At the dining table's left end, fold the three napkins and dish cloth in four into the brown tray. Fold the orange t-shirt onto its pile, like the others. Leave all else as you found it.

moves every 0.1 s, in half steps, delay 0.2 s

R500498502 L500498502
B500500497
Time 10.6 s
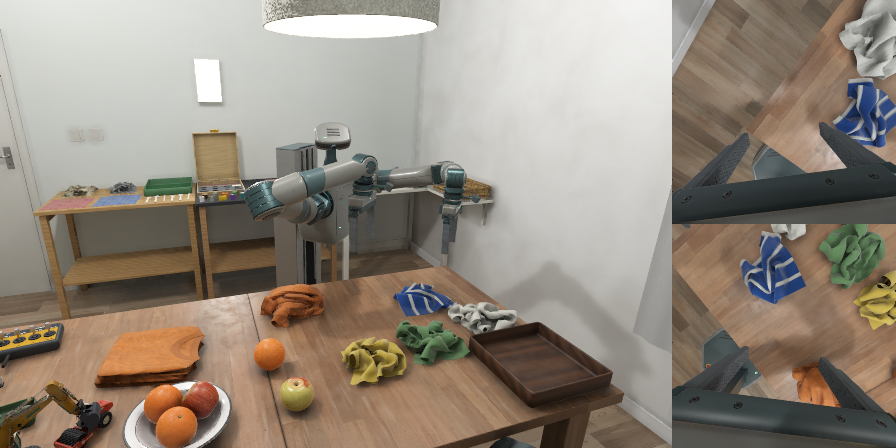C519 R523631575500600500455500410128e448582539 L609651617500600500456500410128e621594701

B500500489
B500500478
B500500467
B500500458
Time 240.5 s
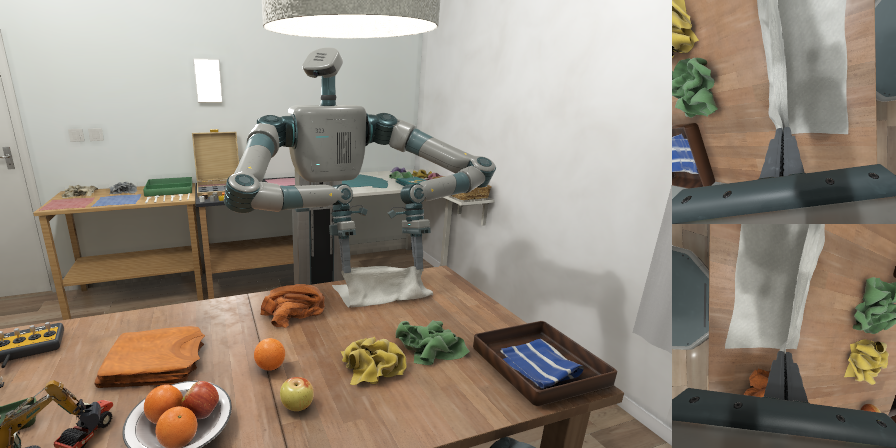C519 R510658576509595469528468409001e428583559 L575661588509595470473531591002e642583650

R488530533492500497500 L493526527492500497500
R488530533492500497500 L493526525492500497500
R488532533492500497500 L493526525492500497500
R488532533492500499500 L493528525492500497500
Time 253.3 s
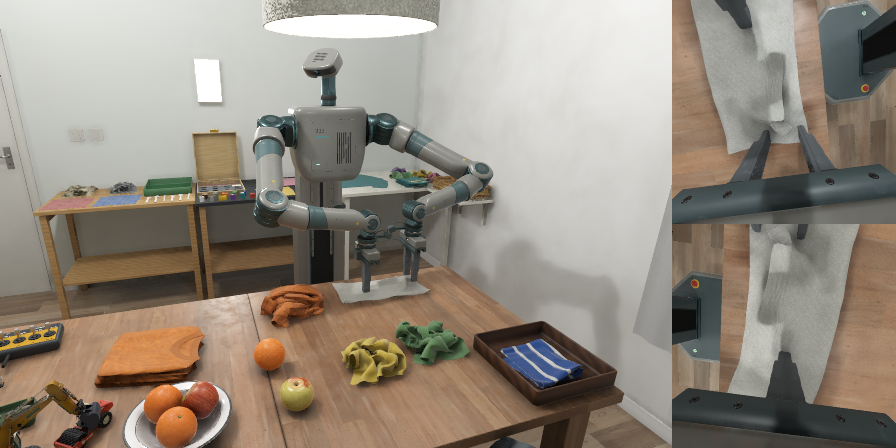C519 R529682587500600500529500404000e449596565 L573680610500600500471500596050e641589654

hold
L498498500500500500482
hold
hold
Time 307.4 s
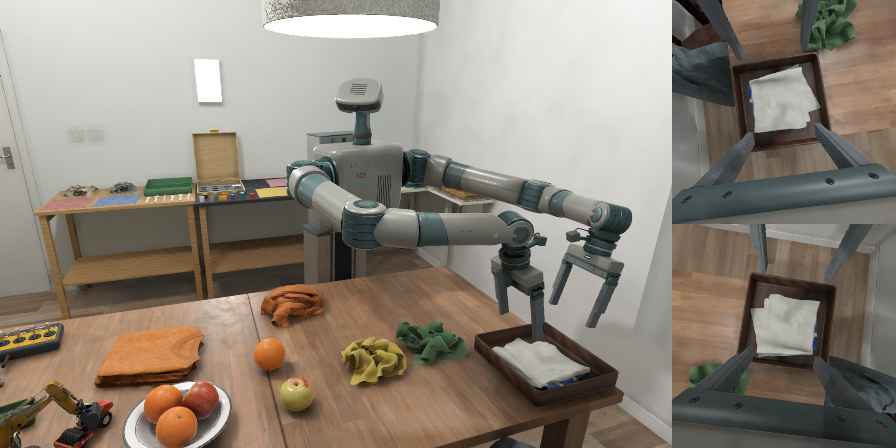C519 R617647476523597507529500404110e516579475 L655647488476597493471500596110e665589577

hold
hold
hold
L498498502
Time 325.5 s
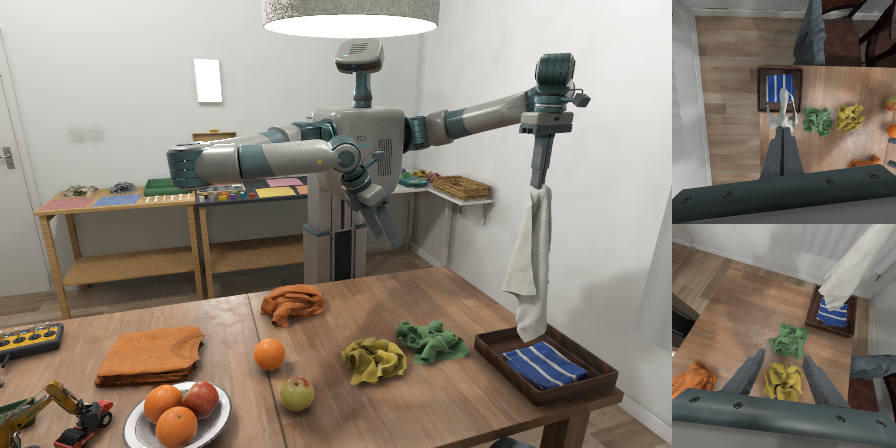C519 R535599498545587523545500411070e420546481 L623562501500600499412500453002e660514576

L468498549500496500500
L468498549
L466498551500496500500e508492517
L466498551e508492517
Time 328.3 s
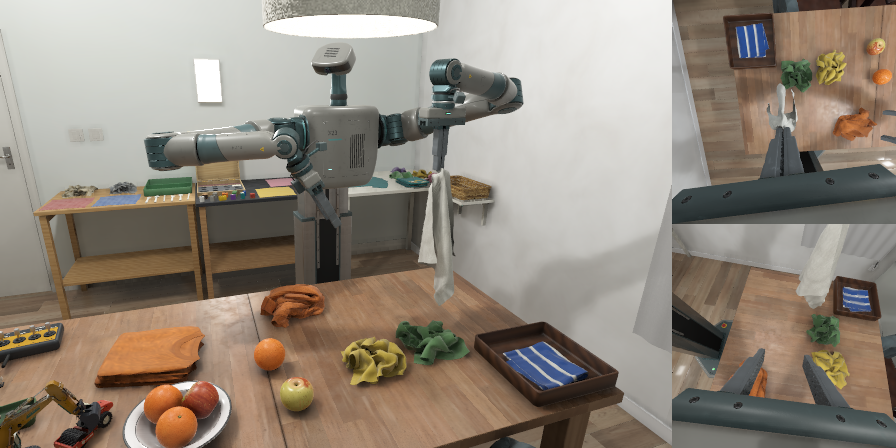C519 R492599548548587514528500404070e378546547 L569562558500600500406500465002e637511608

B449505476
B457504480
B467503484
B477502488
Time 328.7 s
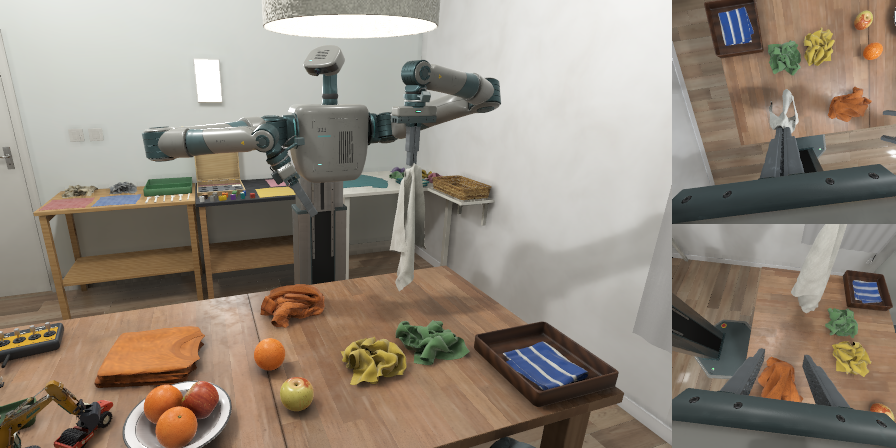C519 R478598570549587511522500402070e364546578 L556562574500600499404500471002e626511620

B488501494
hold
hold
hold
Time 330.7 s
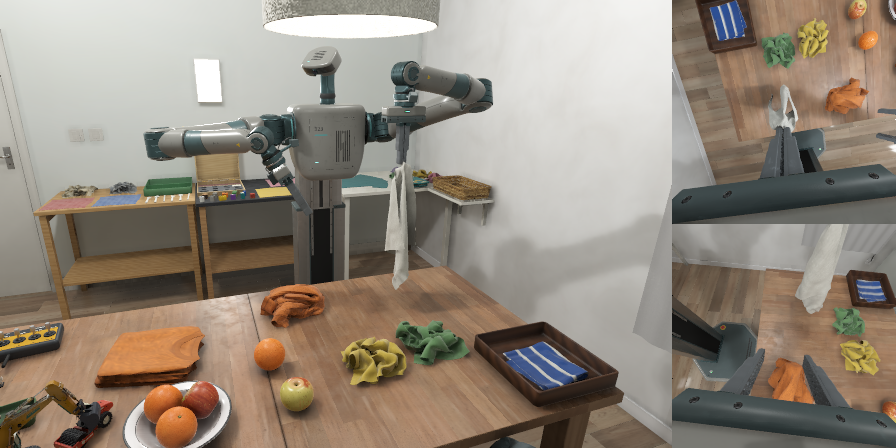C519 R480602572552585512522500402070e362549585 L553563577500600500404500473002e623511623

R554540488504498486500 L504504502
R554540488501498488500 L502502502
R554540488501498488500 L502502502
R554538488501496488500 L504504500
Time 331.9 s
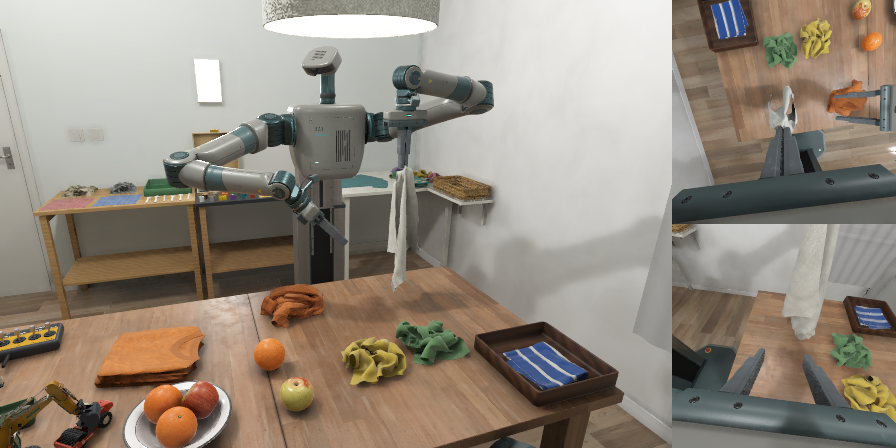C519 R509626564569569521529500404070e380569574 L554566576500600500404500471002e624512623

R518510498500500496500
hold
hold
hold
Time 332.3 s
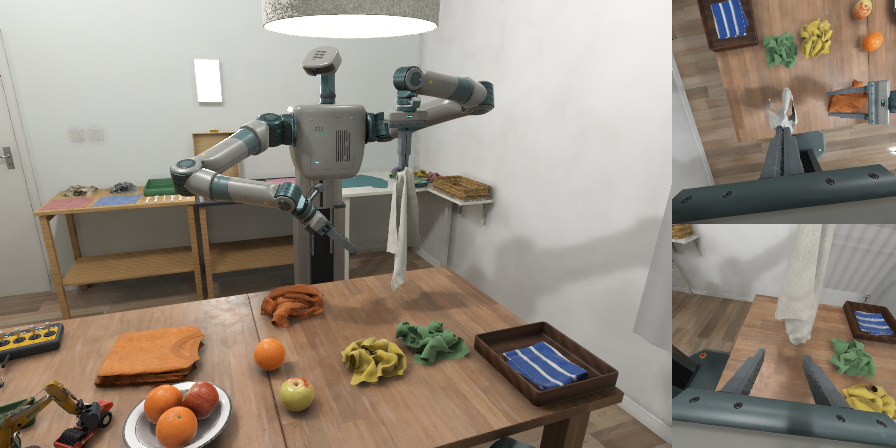C519 R513628563571567522529500404070e384572573 L554566576500600500404500471002e624513623

hold
hold
L502498502
R500498502
hold
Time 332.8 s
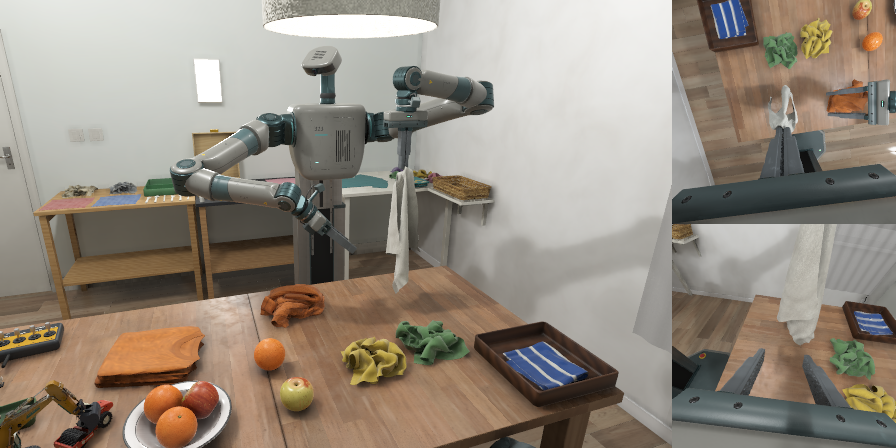C519 R513628563571567522529500404070e384572573 L554566576500600500404500471002e624513623

hold
hold
hold
hold
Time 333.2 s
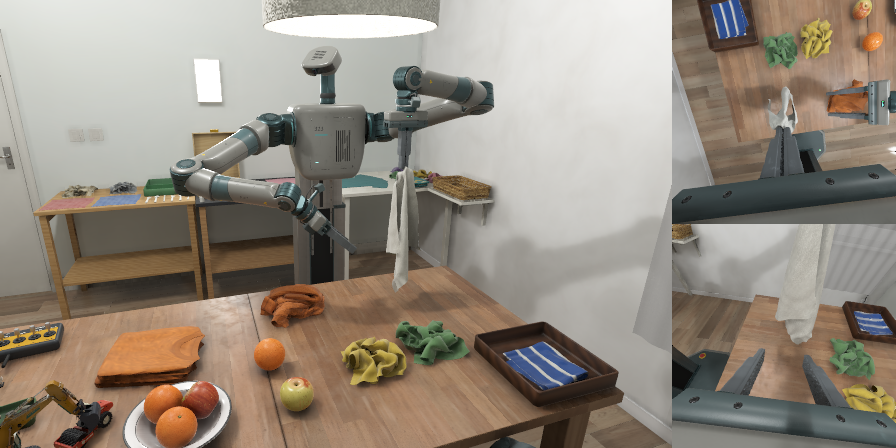C519 R513628563571567522529500404070e384572573 L554566576500600500404500471002e624513623

hold
hold
hold
hold
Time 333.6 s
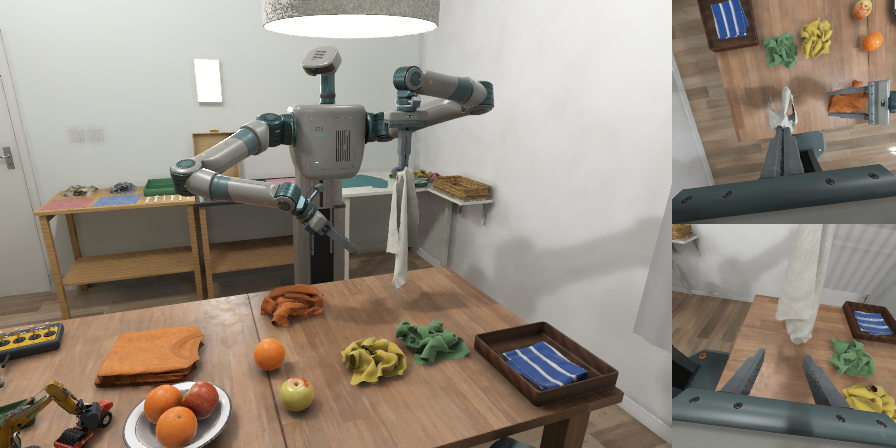C519 R513628563571567522529500404070e384572573 L554566576500600500404500471002e624513623

hold
hold
R502498500500500498500 L500498504500510500500
R504498500500500496497 L500498504500520500500
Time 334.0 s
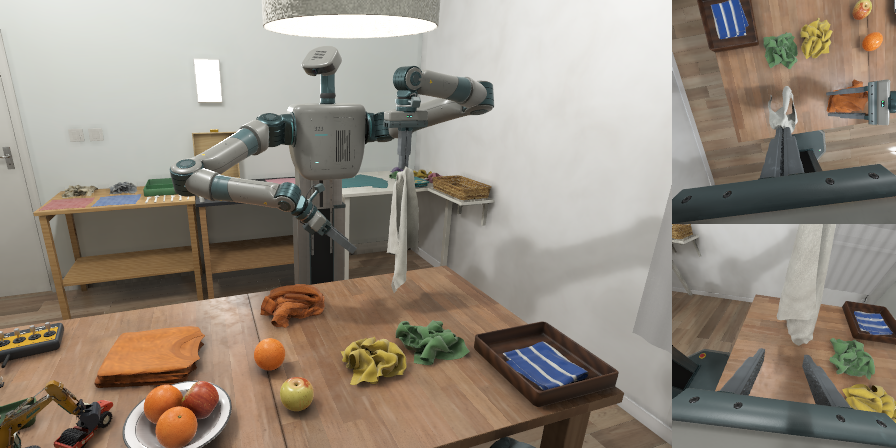C519 R513628563571567522529500404070e384572573 L554566576500600500404500471002e624513623

R504500498 L500498504500526500500
R504500498500500496497 L500498504500528500500
R504500498500500496500 L500500504500528500500
R504500500500500496500 L500500504500528500500
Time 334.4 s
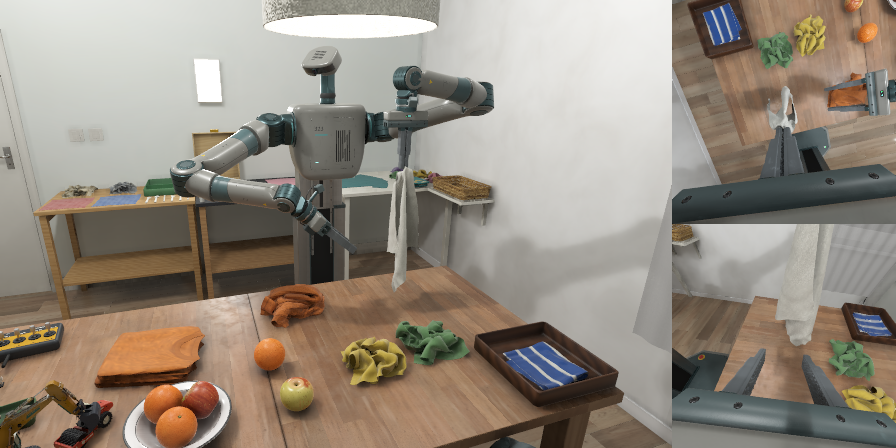C519 R513628562572565522529500404065e384573574 L554566576500600500401500484002e624514623

R504500500500500496500 L500498504500528500500
R506500499502500496497 L500498504500528500500
R506500499502500496500 L500498504500528500500
R506500499500500496500 L500498504500528500500
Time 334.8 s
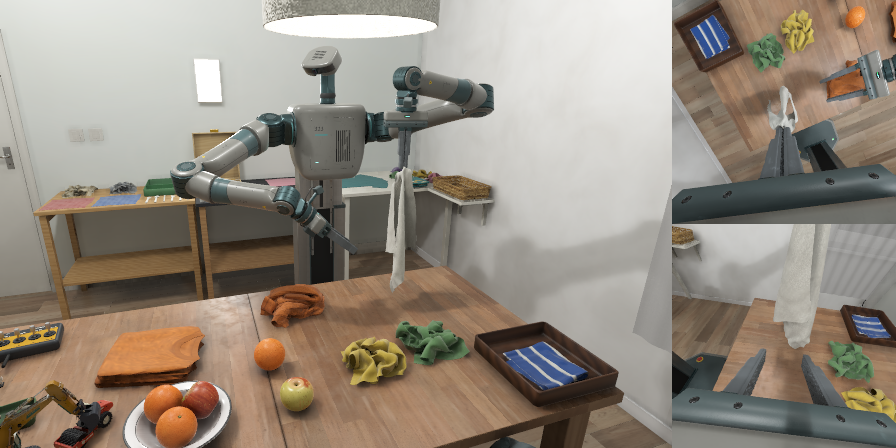C519 R514629562574563523529500404062e384575574 L554566576500600500400500503002e624515622

R504500498501500494500 L499498506500528500500
R504500498501500494497 L499498506500528500500
R504500500 L499498506500528500500
R504500500500500496500 L500498504500530500500
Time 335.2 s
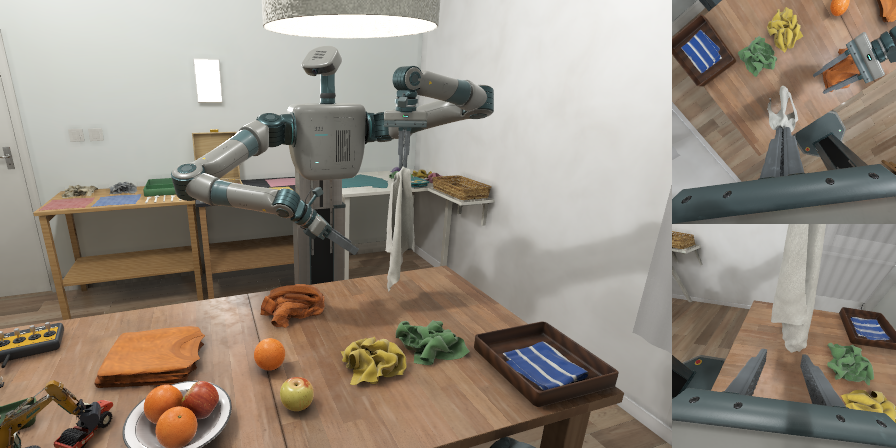C519 R515629561576561523529500404059e384577575 L554566576500600500402500521002e624516621

R504500500500500496500 L500498504500530500500
R504500498500500496497 L502498504500528500500
R506500499502500496500 L502498504498528500500e500502500
R506500499502500496500 L500498504498528500500e500490504
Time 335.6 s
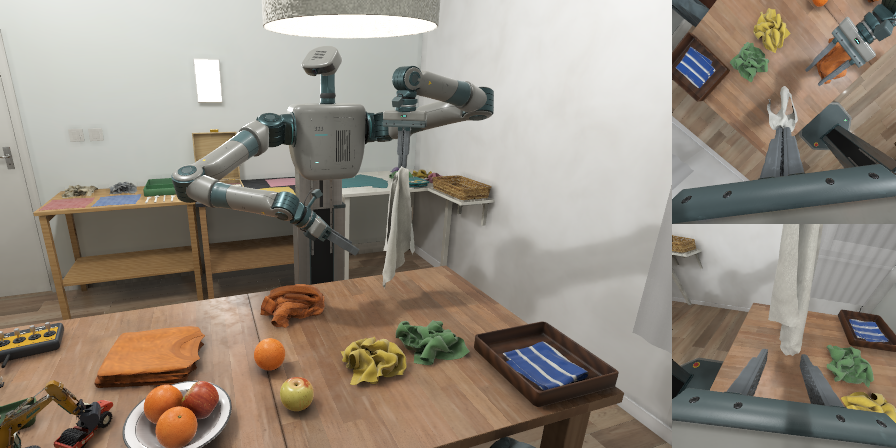C519 R515629560577559523529500404056e384578575 L554566577500600500407500537002e624518621

R504500498500500496500 L499498506500528500500
R504498498500500496497 L499498506500528500500
R504500500500500496500 L500498504500528500500
R504500498500500496500 L500498504500528500500
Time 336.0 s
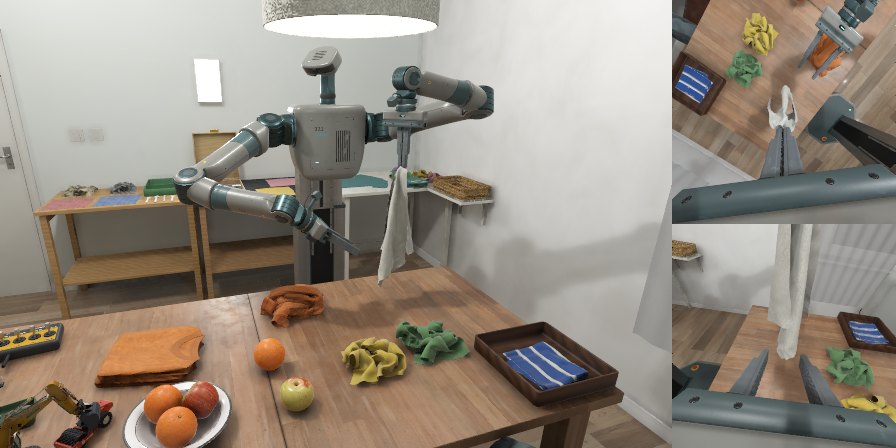C519 R516629560579557524529500404053e384580575 L554566577500600500415500553002e624516622

R504500498500500496500 L500498504500528500500
R504500498503500494500 L500498504500528500500e500504498
R504500498 L499498506500530500500e500490504
R504500498500500496496 L499498506500530500500e501480508
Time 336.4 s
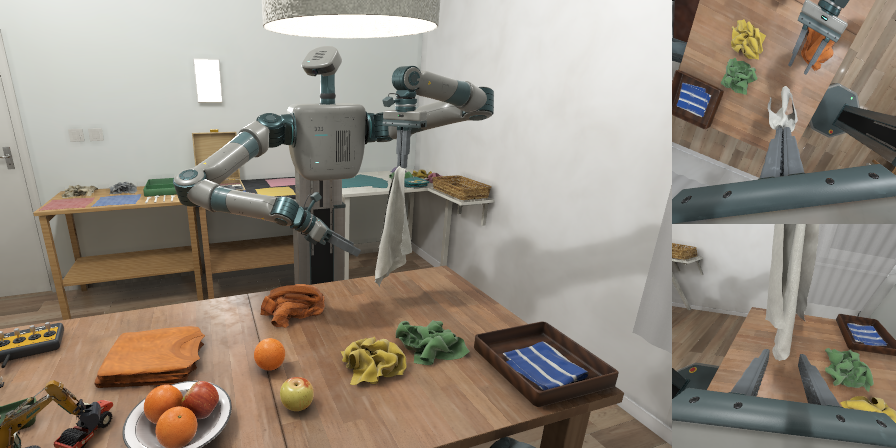C519 R517630559580555525529500404053e385582576 L554566577500600500424500565002e624517621

R504500500500500496500 L500498504500528500500
R504500500500500496495 L500498504500528500500
R504500500500500496500 L502498504500528500500
R506500499500500496497 L502498504500528500500
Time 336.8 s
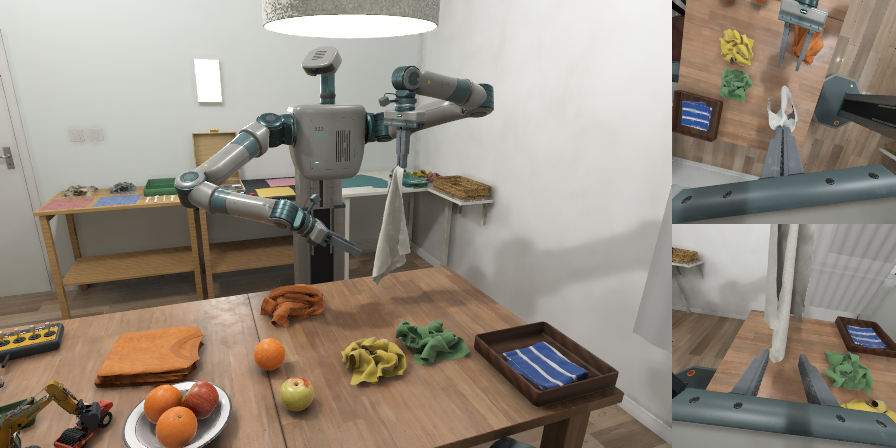C519 R517630559581552525529500404050e385583576 L554566577500600500437500577002e624515622

R506500499500500496500 L502498504500528500500
R506500499503500494500 L500498504500528500500
R504500498 L500498504498528500500e500506498
R504500498500500496497 L498498504498528500500
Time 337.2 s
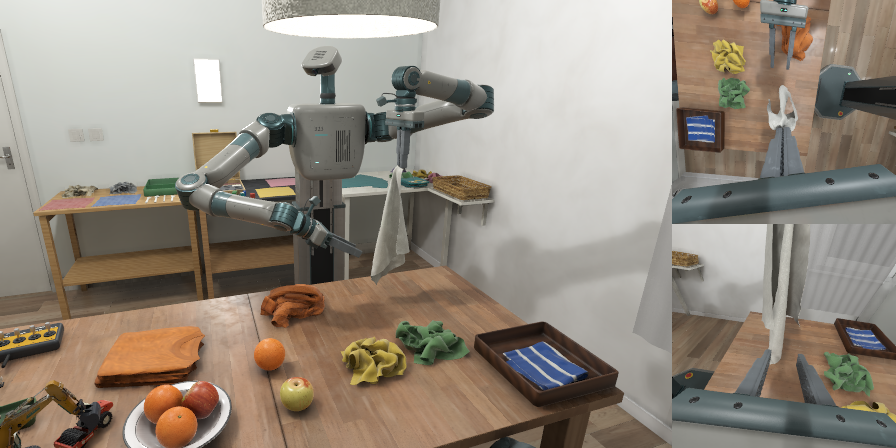C519 R518630558583550525529500404047e386585577 L554566578500600500451500587002e624516622

R504498498500500496500 L499498506500528500500
R504498498500502496500 L499498506500528502500
hold
R502500502500500498500 L502500502500510500500
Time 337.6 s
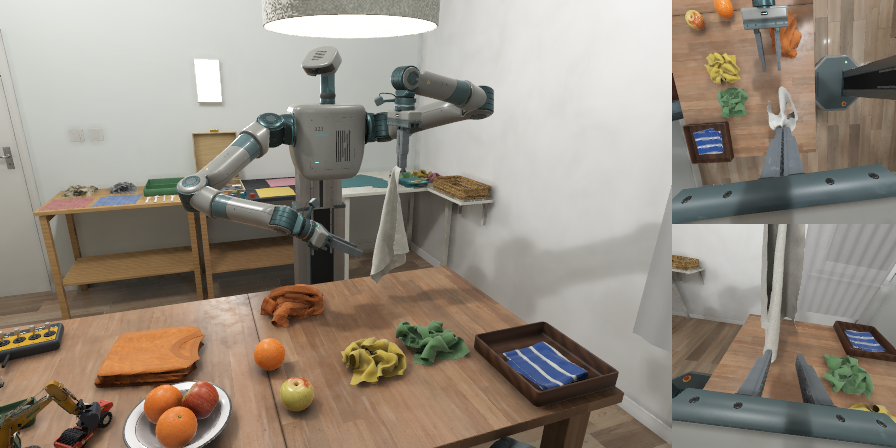C519 R519631557584548526529500404044e386587577 L553566578500600500467500594002e624517622

hold
L500498502
R500498502
hold
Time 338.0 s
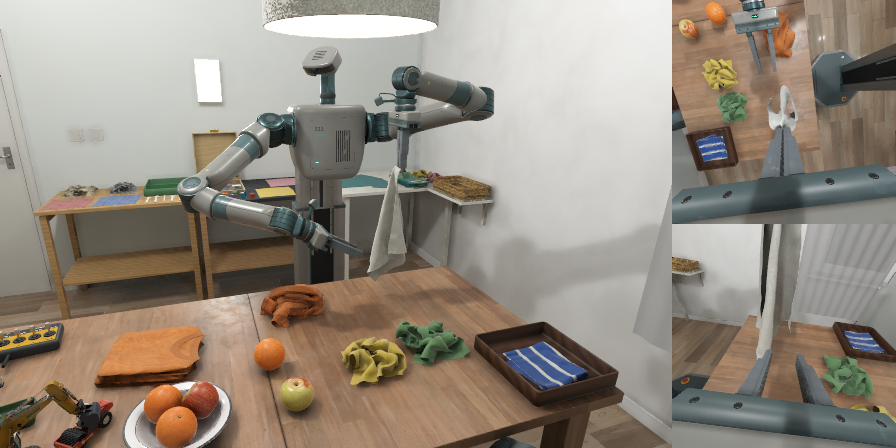C519 R519631557585547526529500404044e386588578 L554566578500600500471500596002e624517621

hold
hold
hold
hold
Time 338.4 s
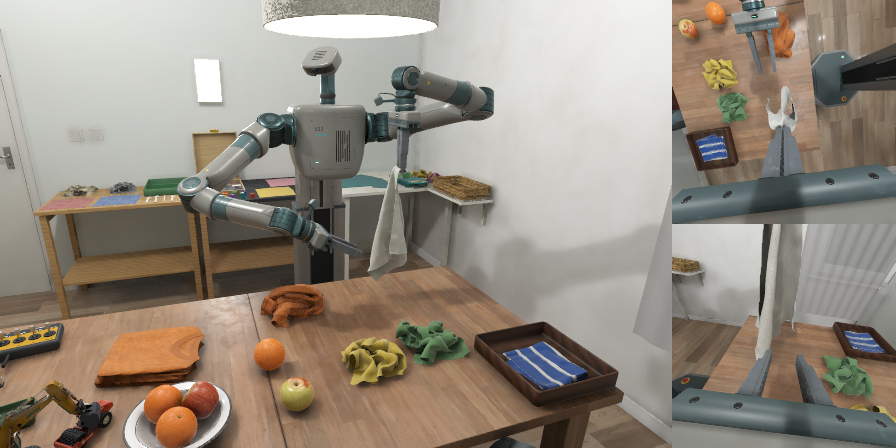C519 R519631557585547526529500404044e386588578 L554566578500600500471500596002e624517621

hold
hold
hold
hold
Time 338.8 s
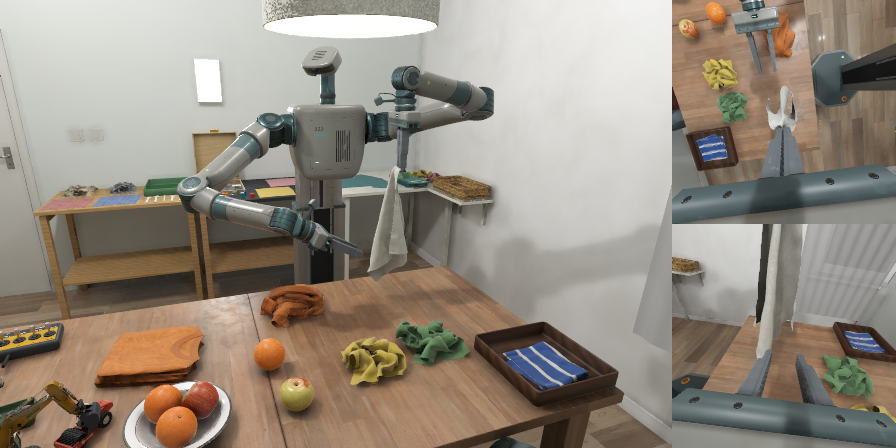C519 R519631557585547526529500404044e386588578 L553566578500600500471500596002e624517621

hold
hold
hold
hold
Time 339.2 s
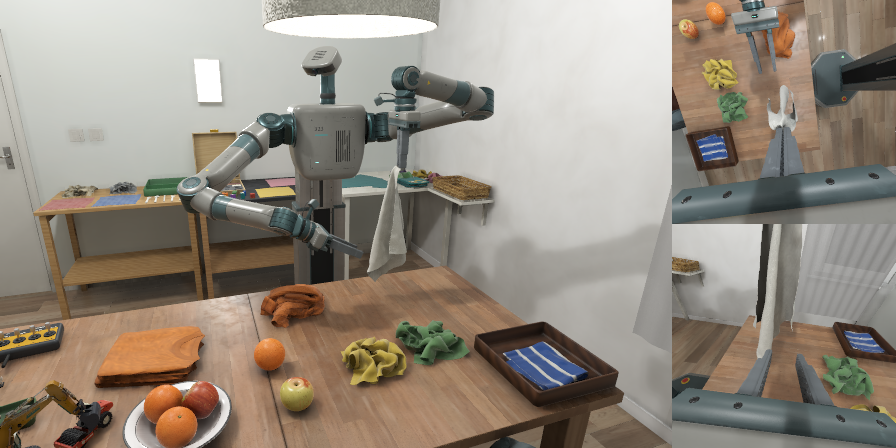C519 R519631557585547526529500404044e386588578 L554566578500600500471500596002e624517621

hold
hold
hold
hold
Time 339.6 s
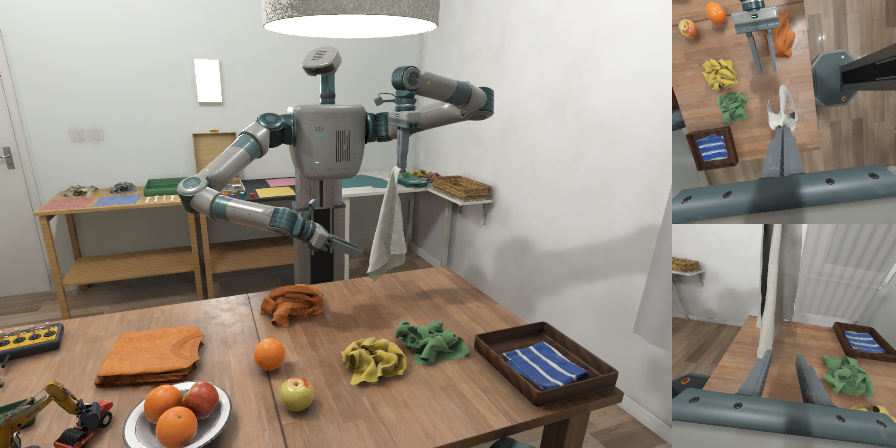C519 R519631557585547526529500404044e386588578 L554566578500600500471500596002e624517621

hold
hold
hold
hold
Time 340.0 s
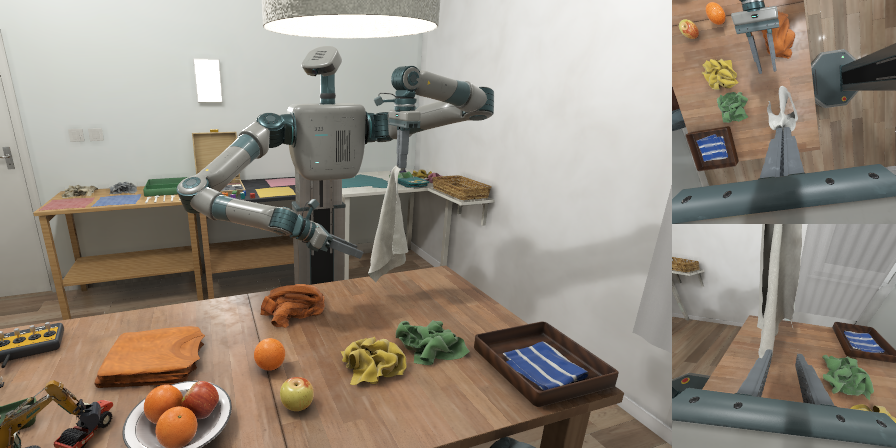C519 R519631557585547526529500404044e386588578 L554566578500600500471500596002e624517621

hold
R522494504503500494497
R544490505503500488500e533524494
R560488507506500483496e543534495
R564486505504502480496
R560488507506502481500
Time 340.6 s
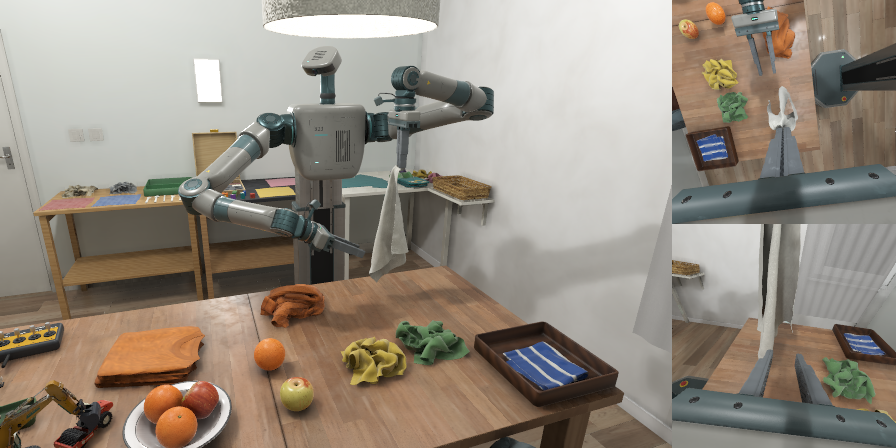C519 R525630558587541527530500404038e390591577 L553566578500600500471500596002e624517621

R557490510506502481497
R553490512506500481500
R551492512506500483500
R549496514503500488500
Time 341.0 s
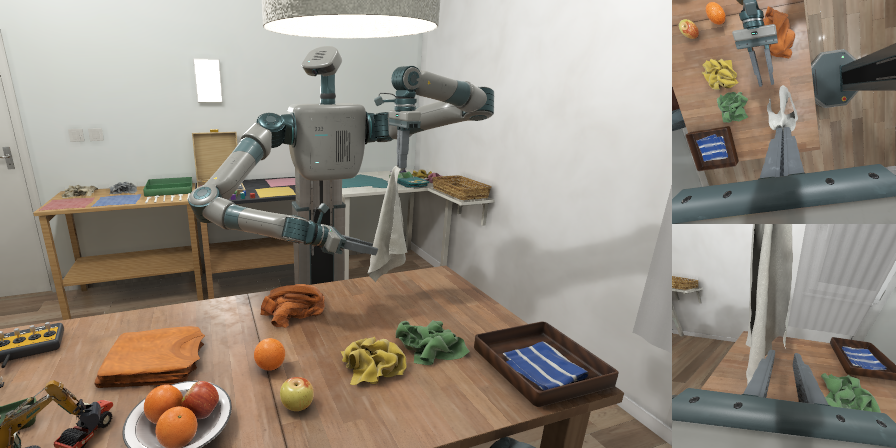C519 R535628559591530528529500404034e398599578 L554566578500600500471500596002e624517621

R547498515
R543502515e535510494
R541504515e533506492
R539508514e535508494
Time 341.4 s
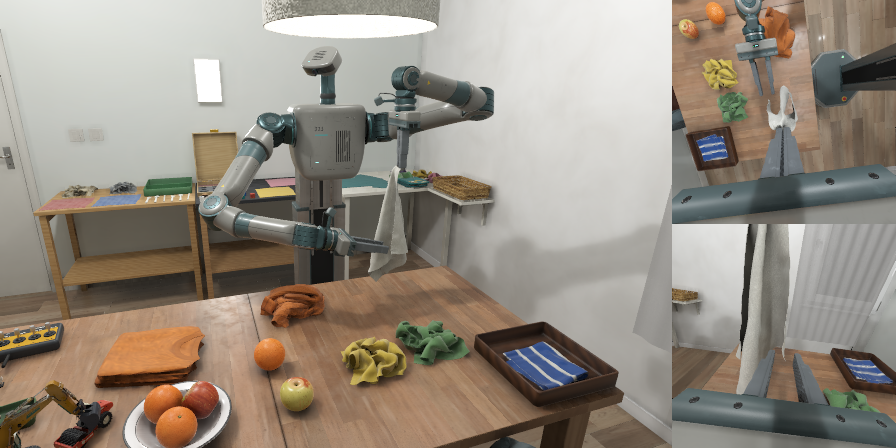C519 R544628561593525528529500404034e404604579 L554566578500600500471500596002e624517621

R539510514500500500497e535510496
R537512514500502500497e534510498
R533512514e532510498
R521508510e522508498
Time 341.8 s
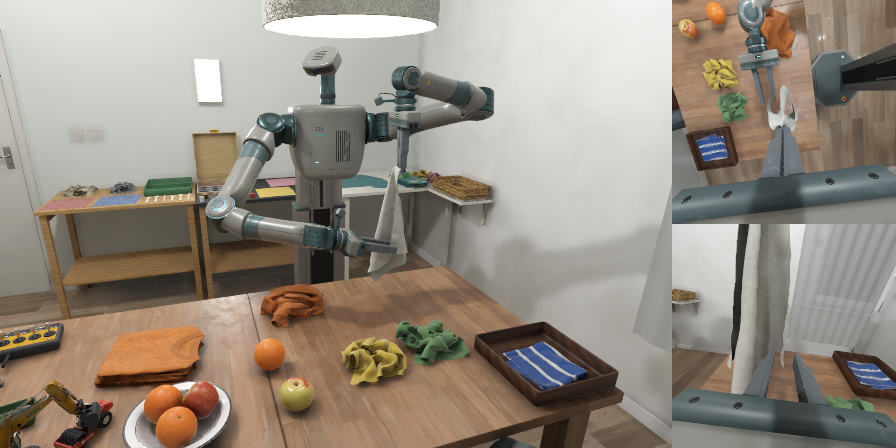C519 R550630563593525528529500404031e410605578 L554566578500600500471500596002e624517621

R511504505e514506500
Re508502499
R500498502
hold
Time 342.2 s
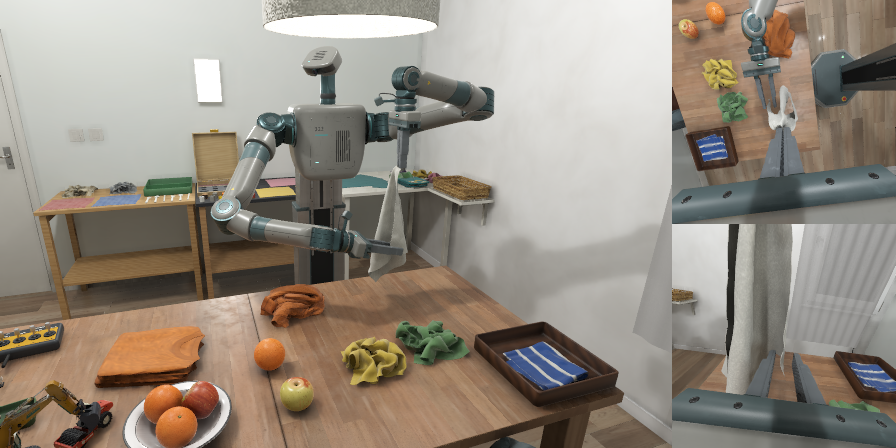C519 R554631564593525528528500404031e412606577 L554566578500600500471500596002e624517621

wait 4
R498498502
hold
hold
hold
R500498502500500500469
hold
hold
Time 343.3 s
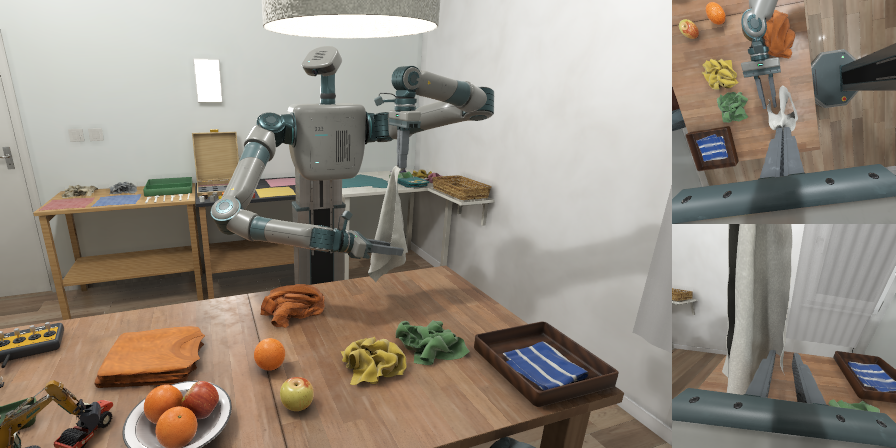C519 R553631564593525528528500404031e412606577 L554566578500600500471500596002e624517621

hold
hold
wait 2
R479498506495498509500 L507504509
R457498509492498521500 L514512516
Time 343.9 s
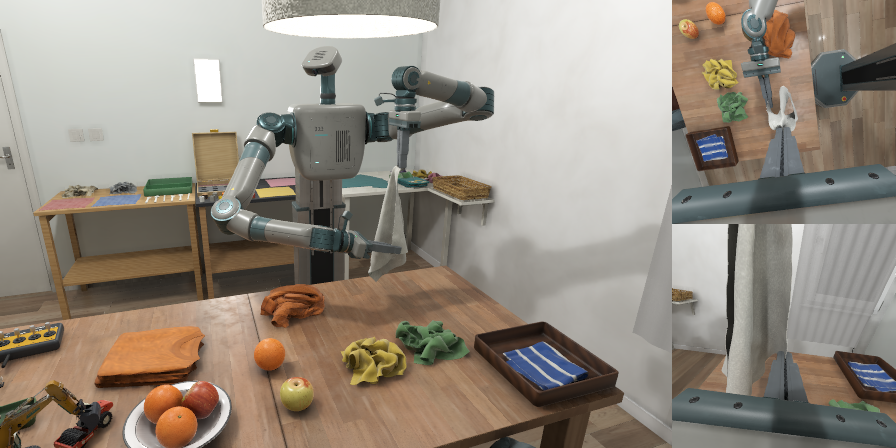C519 R553631564593525528528500404002e412606577 L554566578500600500471500596002e624517621

R442494514489498529500 L520518522
R438494515490500533500e455398457 L521520525
R440490517490500533500e463392458 L521522527
R440488517490500533500e470392462 L521524527
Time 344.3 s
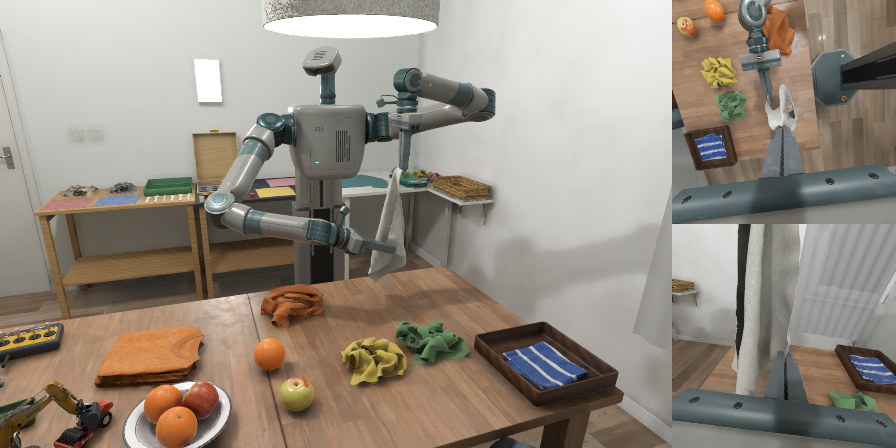C519 R546631565589537527529500404002e405593572 L556568580500600500471500596002e627519624

R441486520490498533500 L521526527
R443484520490498533500 L523528527
R443480522488498535500 L523530529
R441478524488498537500 L523534531e527520527
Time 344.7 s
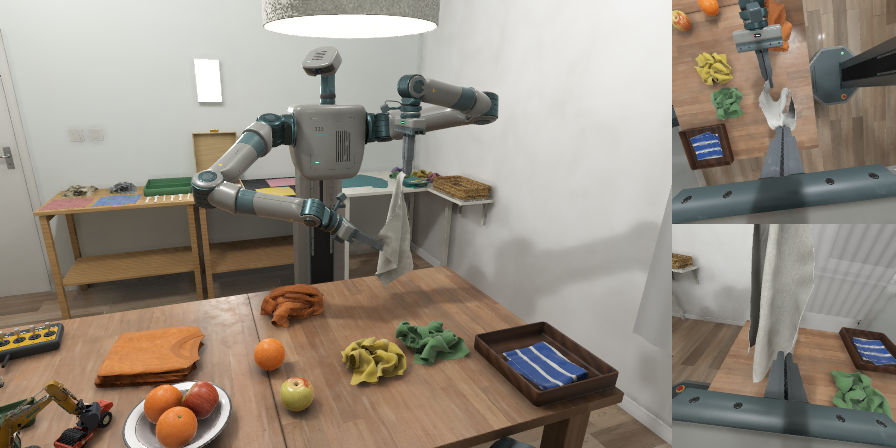C519 R536629568580555524529500404002e399575566 L560573584500600500471500596002e632523628

R439472523488500539500 L524538535
R439468523488500539500 L524540537
R441464526488500539500e516410484 L522542537
R445460528490500539500 L522544537
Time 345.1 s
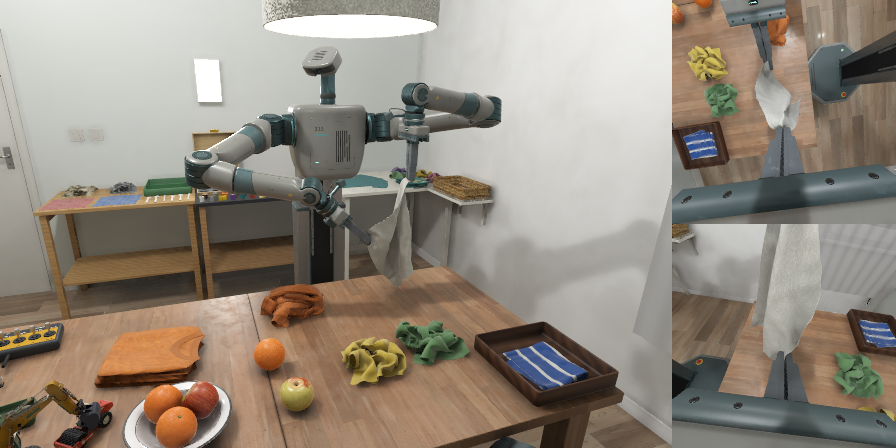C519 R526625572566573519529499404002e398559563 L564579590500600500471500596002e637526633

R450458529490500539500 L520544536
R454456529490500539500 L516540534
R459456528490498537500 L513538532
R463454526490498537500 L511536529
